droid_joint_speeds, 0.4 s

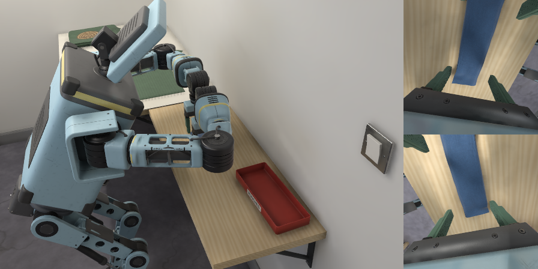R joints 119 26 -87 110 89 -93 -5, 447 -68 65, 0 0 -100, 100 0 0, 85. L joints 120 25 -87 109 89 -92 -5, 451 62 65, -1 0 -100, -100 -2 1, 85. Torso joints 339. Base. Camera 119 -1259 936, 21 81 -55, 96 -28 -5

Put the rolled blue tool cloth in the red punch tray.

[-0.07, 0.00, -0.04, -0.03, -0.08, 0.05, -0.03, 0.23, -0.06, 0.00, -0.04, -0.02, -0.08, 0.04, -0.02, 0.25, 0.000, 0.000, 0.000, 0.000]
